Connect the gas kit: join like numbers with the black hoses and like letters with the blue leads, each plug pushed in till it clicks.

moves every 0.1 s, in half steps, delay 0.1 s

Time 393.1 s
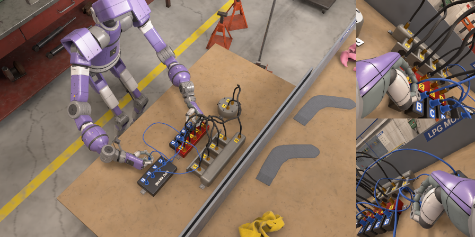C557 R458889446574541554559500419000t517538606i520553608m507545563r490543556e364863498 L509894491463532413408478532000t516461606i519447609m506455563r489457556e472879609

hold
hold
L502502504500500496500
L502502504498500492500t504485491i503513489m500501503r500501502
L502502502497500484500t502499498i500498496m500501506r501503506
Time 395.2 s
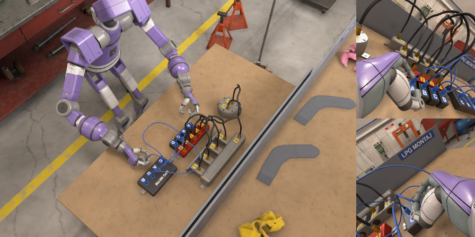C557 R457886441591540512513500401000t517538606i520553608m507545563r490543556e349864502 L502890505461539417410500543015t517475607i517432608m506457574r490460566e474883626

R507498486500536502500t502513493i502488492 L466500493502510498500e506496502
R511498486498538502500t502515491i501486490 L464500490500510500500e506496500
R515498487498538500500t502517489i502484488 L466502489500510500500
R521500487500536500500t503519488i504482487 L465502482500508500500
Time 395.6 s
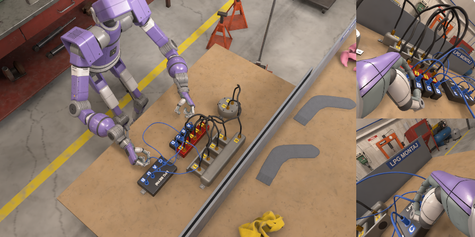C557 R458886437591541489488500401000t517538606i519553608m507545563r490543556e360880514 L495890504456540420413500548015t517475607i517432608m506457574r490460566e475883626

R531502485500534500500t503521486i504480485 L467500473500506500500
R539504484500532500500t504522485i505480484 L469502467502506500500
R541506484500526500500 L473502469500506500500
R537510486500520500500 L479500475500504500500
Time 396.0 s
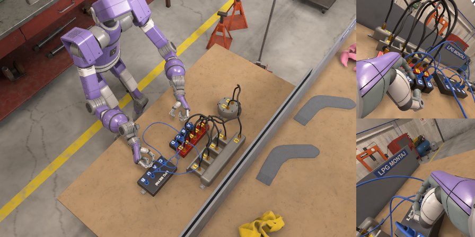C557 R463886433585541467464500407000t517538606i519553608m507545563r490543556e379886523 L487890499452541422415500553015t517475607i517432608m506457574r490460566e473883622

R531512487500512500500t503520487i504481486e542488500 L483500481
R526512489498506500500t503517490i504484489m500500499r500500499e526486491 L487500483500502500500
R518510491498504502500t502513493i503488492m500500498e516488493 L492502490
R514508495t502510494i502490494m500500499e510492492 L494500494
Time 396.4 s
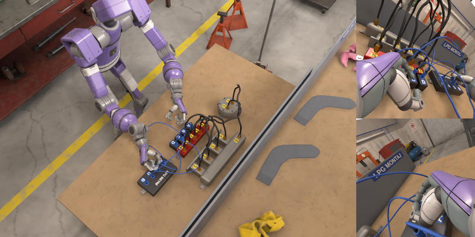C557 R469888429582540458455500411000t517538606i519553608m507545563r490543556e390884524 L483890494450540424416500555015t517475607i517432608m506457574r490460566e472883618

R506504496e502496494
L498500498
hold
hold
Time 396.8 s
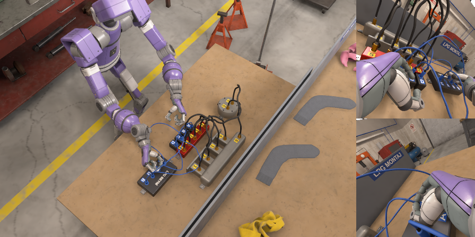C557 R471890428581541457454500411000t517538606i519553608m507545562r490543555e391883523 L483890493450540424417500555015t517475607i517432608m506457574r490460566e471883617

hold
R502502500504508498500
R502502498506514496500e516496503
R502502498506518494500e514492497
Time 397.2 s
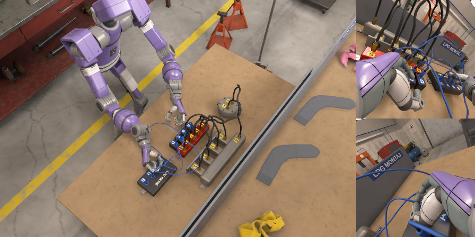C557 R471890428580541456452501412000t517538606i519553608m507545562r490543555e393883524 L483890493450540424417500555015t517475607i517432608m506457574r490460566e471882617

R500504498506520494500e514490495
R502504498508522494500e516488495
R502504498508522494500e518486491
R502502498508520494500
